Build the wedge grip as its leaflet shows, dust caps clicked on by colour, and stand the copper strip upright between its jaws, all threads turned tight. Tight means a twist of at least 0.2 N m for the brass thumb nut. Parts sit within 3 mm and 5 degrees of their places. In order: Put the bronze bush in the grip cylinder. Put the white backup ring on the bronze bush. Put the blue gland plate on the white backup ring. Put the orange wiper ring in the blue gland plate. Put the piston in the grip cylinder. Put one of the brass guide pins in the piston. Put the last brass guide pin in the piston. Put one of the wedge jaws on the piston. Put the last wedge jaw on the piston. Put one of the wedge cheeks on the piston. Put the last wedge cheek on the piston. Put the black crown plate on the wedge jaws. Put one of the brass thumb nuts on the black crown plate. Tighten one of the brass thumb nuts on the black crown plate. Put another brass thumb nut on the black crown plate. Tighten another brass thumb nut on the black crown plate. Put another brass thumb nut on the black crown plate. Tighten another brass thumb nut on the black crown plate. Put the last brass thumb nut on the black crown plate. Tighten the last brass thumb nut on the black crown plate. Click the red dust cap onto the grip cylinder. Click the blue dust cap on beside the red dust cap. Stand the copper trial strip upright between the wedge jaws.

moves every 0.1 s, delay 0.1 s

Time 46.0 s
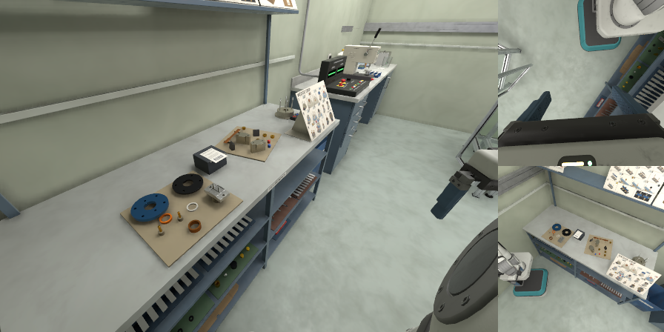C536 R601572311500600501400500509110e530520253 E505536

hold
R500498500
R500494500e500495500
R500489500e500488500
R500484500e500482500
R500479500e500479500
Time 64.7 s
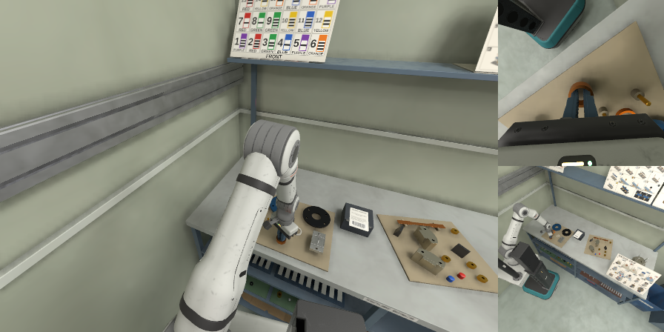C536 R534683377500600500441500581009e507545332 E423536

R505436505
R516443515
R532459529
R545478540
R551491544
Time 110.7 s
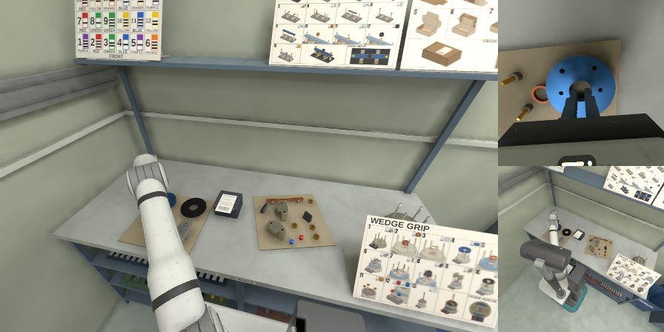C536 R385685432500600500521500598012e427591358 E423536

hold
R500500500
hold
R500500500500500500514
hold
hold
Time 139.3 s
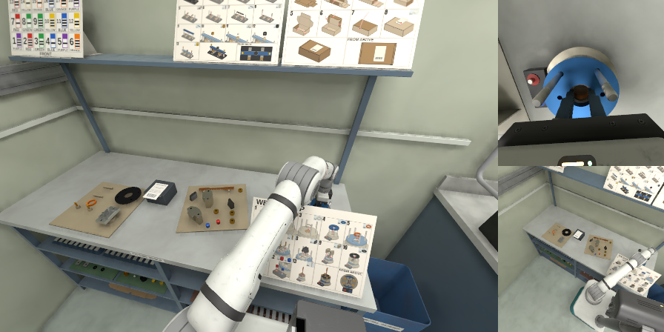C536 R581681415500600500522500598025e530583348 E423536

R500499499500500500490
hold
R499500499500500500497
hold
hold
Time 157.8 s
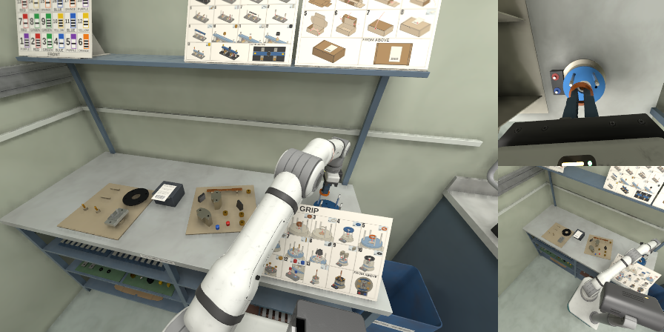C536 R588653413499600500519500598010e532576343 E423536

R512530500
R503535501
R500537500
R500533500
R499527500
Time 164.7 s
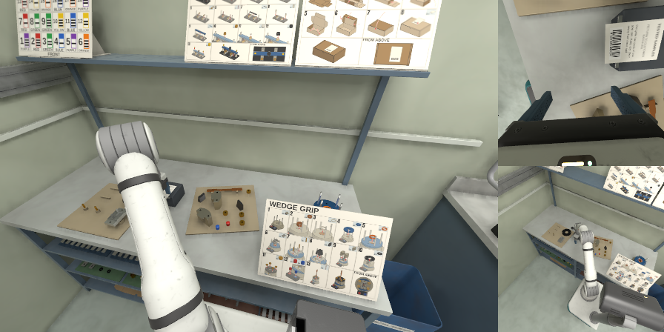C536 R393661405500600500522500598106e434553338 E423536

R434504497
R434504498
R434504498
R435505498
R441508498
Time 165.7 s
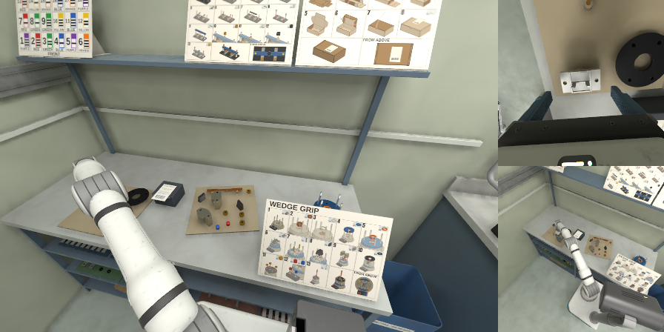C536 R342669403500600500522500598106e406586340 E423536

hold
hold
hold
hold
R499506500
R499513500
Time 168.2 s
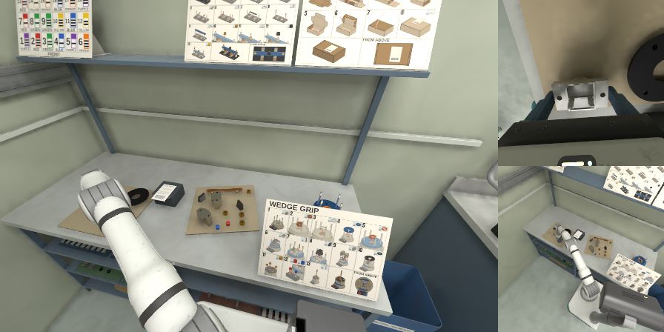C536 R342684403500600500521500598092e404594342 E423536

R500480500
R500459500
R501440500
R504430500
R512432501
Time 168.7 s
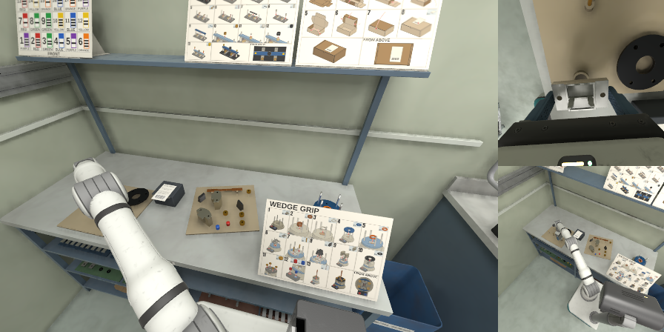C536 R342666403500600500521500598092e406587340 E423536

R531447501
R550463502
R564479502
R568489502
R569496502
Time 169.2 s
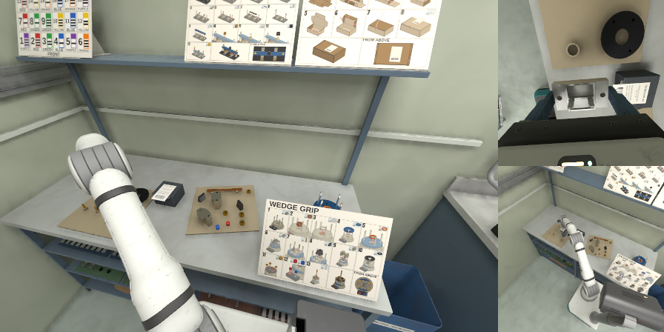C536 R364647404499600500521500598092e419563336 E423536

R569496502
R569496502
R569496502
R569496502
R569496502
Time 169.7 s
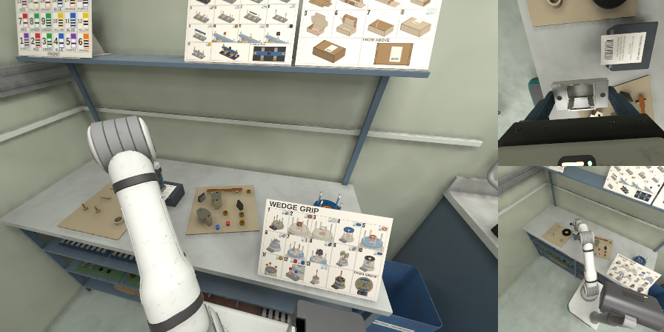C536 R400646405499600500521500598092e439547333 E423536

R569496502
R568496502
R568496502
R569497502
R569497503
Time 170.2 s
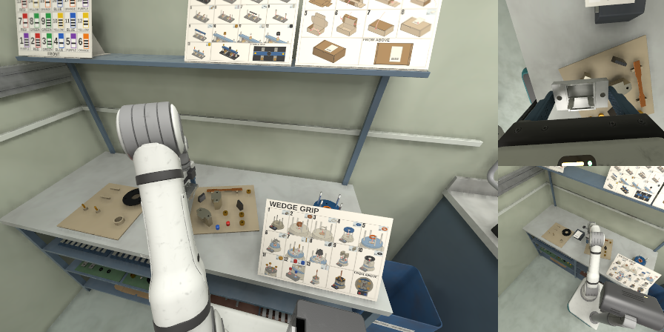C536 R436646406499600500521500598092e456539331 E423536

R569497503
R568497503
R568497503
R569496503
R569496503
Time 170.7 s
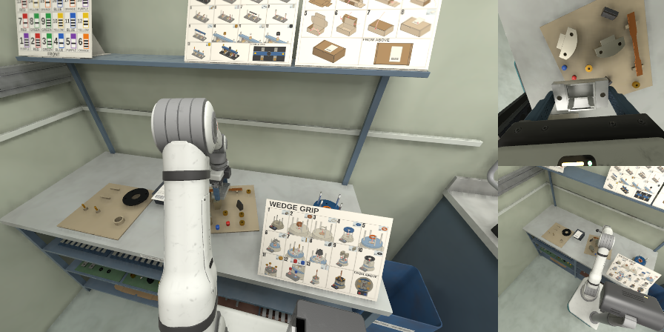C536 R476646408500600500521500598092e474536330 E423536

R569496503
R568497504
R569497503
R569497503
R569497503
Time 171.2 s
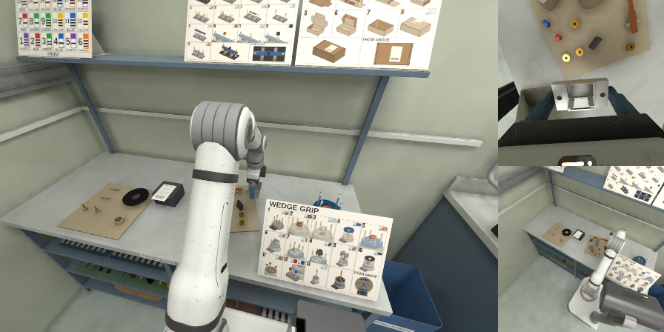C536 R508645409500600500521500598092e487538332 E423536

R568498503
R569497504500501500500
R569497504
R569497503
R568497503
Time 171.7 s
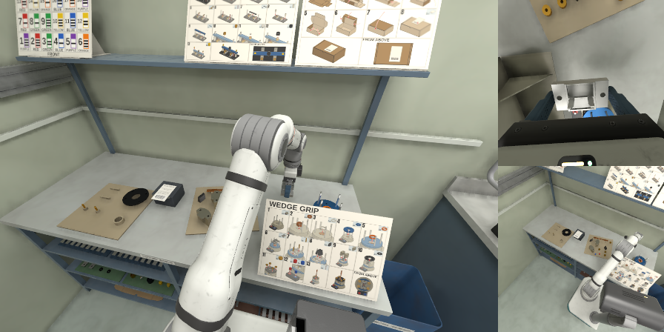C536 R544645411499600500522500598092e504546336 E423536

R568497503
R568498503
R567498503
R563499502
R551505502
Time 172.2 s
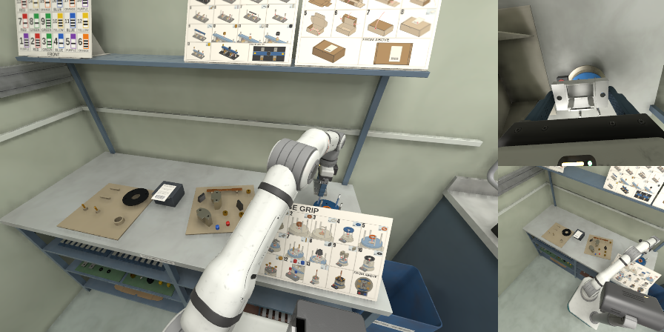C536 R580644412499600500522500598092e523562340 E423536

R537514501
R519524501
R506531501
R499534500
R498534500
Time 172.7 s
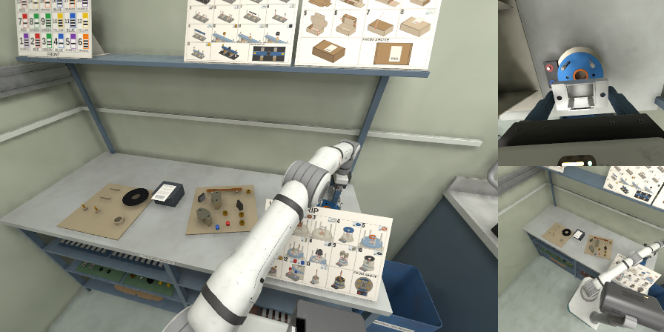C536 R593656413500600500522500598092e533579344 E423536

R499528500
R499521499
R499509499
hold
hold
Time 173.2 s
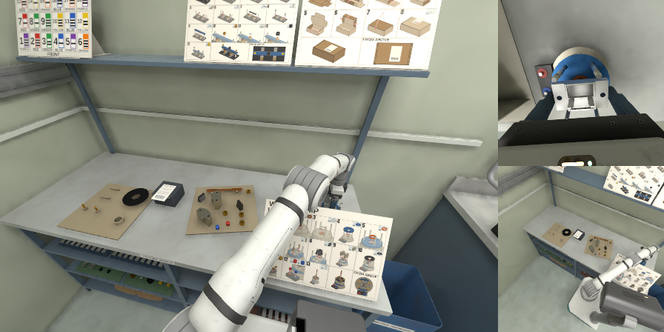C536 R593669412500600500522500598092e535584345 E423536

hold
R500497500
R500499500
R499502499500499500500
R499503499
R500502499
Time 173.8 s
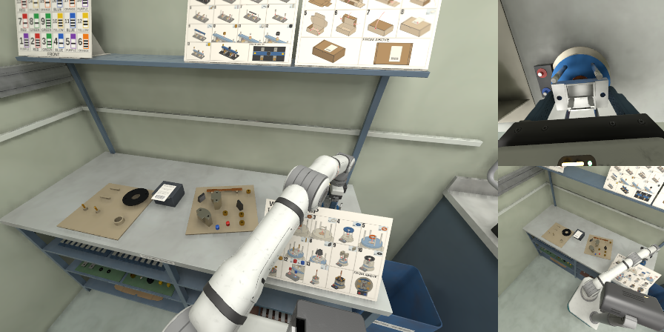C536 R593670412500600500521500598092e535585345 E423536

R500502500
R500502500
R499501500
hold
hold
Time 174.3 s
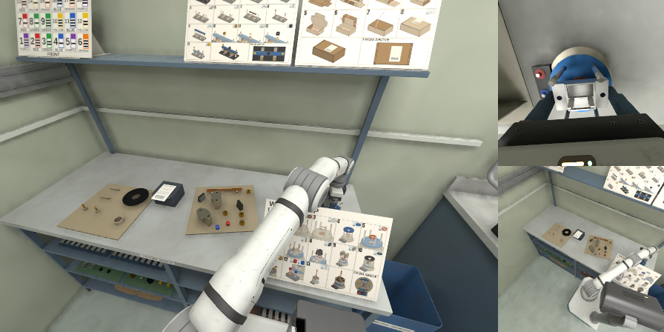C536 R593672412500600500521500598092e535586345 E423536

hold
hold
hold
R499496499
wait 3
R500502500
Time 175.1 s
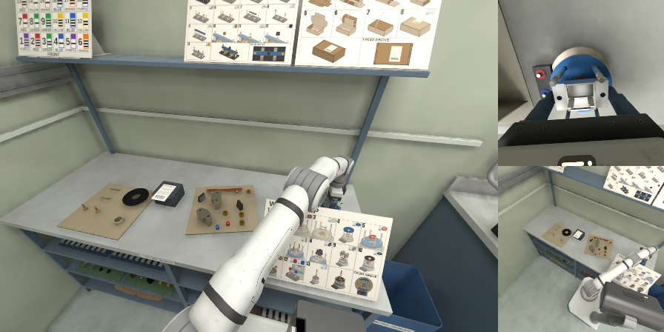C536 R593672412500600500521500598092e535585345 E423536

R499506499
R499510499
R499511500
R500509500
R500505500
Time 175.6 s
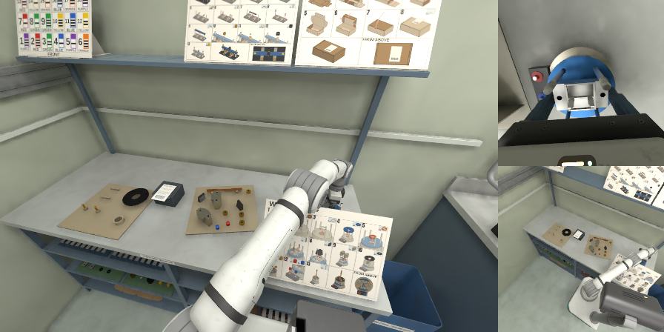C536 R593678412500600500521500598092e536588346 E423536

hold
hold
R499500499500500500510
hold
hold
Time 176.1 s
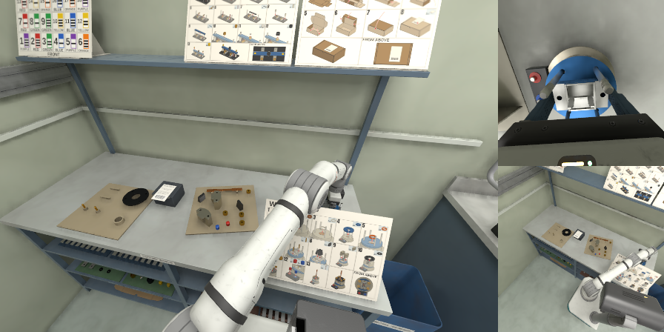C536 R593678412500600500521499598092e536588346 E423536

hold
hold
hold
R500500500
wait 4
R500500501
hold
hold
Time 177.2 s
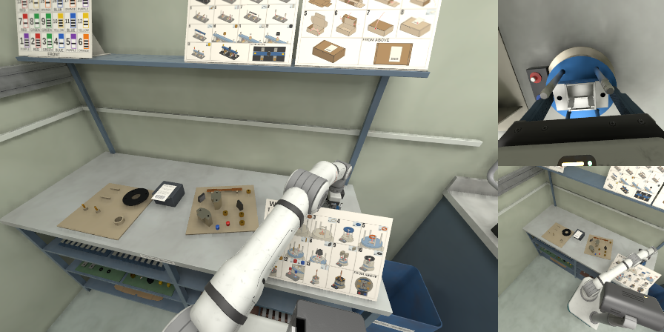C536 R593678412500600500521500598102e536588346 E423536

hold
R500493499
R500483500
R500466500
R499453500
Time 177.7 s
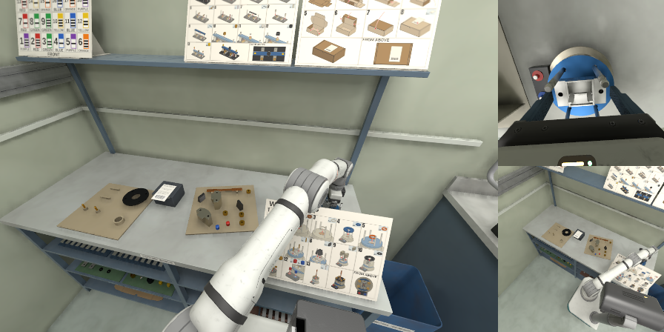C536 R593674412500600500521500598102e535587346 E423536

R497444500
R491443500
R475457499
R461474498
R463487498
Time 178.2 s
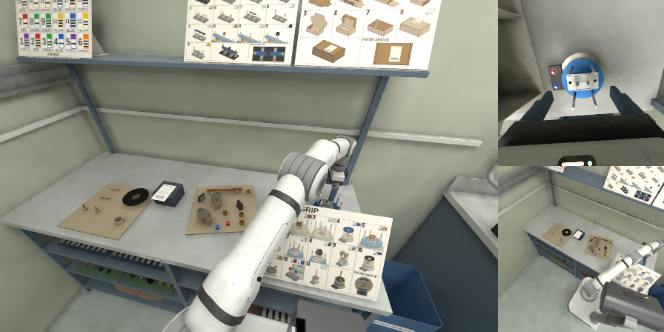C536 R586649412500600501521499598102e530572342 E423536

R476494499
R489499500
hold
hold
hold
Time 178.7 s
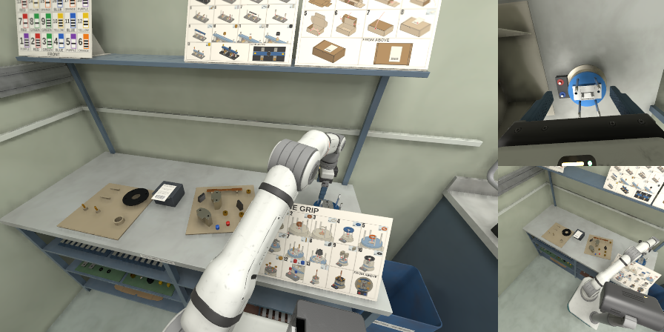C536 R577646412500600500521500598102e523563340 E423536

B501500500
B506500500
B517500500
B529500500
B538500500
B546500500
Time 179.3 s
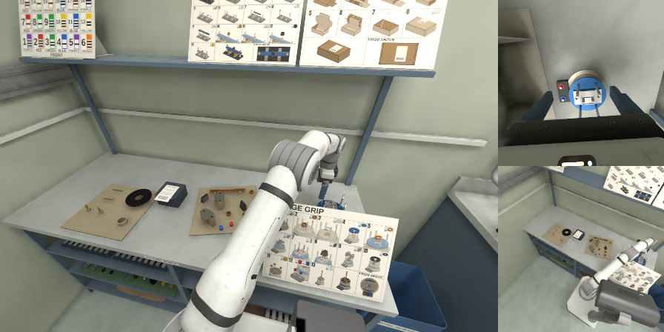C536 R577647412500600500521500598102e521563341 E423536

B552500500
R499499500 B554500499
B552500499
B547500499
B540500499
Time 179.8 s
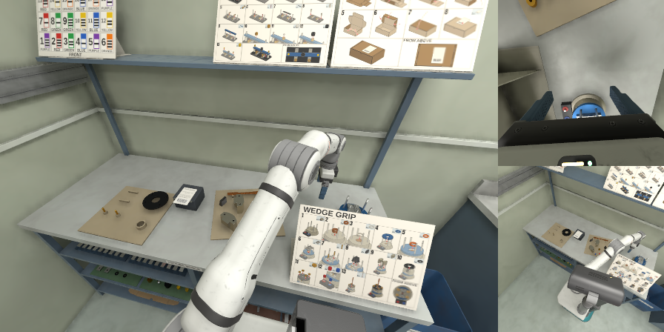C536 R577646412500600500521500598102e524563340 E423536

B530500499
B518500499
hold
hold
hold
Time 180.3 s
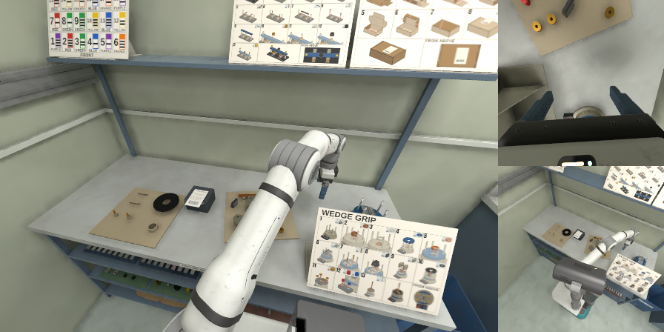C536 R577646412500600500521500598102e524563340 E423536

hold
hold
hold
hold
hold
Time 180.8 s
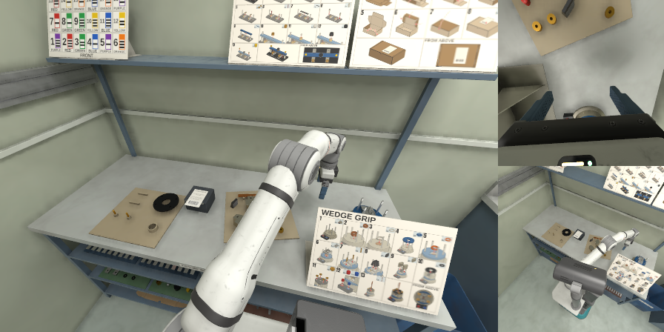C536 R577646412500600500521500598102e523563340 E423536

R490501500500498500460 B500500500
R478501500500496500460
R461502500500493500460
R448503500500490500500
R438505499500487500460
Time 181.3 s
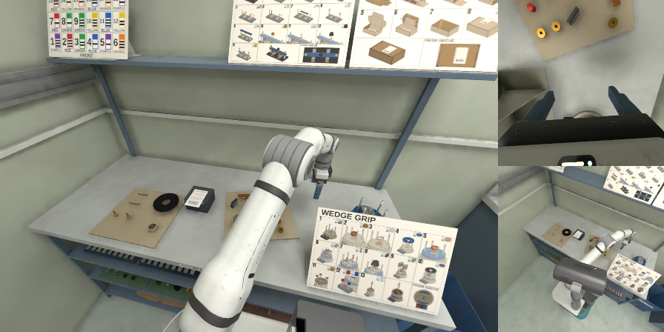C536 R569647412500600500515500599093e519558340 E423536

R433505499500486500460
R431505499500487500460
R431505499500487501460
R431505499500486501468
R431505499499486500500
